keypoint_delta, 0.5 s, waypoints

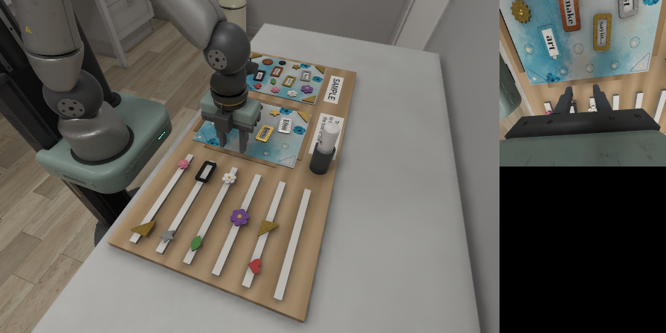R -32 443 421, 1 100 0, 93 -1 -37, 39. Camera 503, 1 78 63, 100 -1 0

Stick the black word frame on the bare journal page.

R443505446498500498499501500
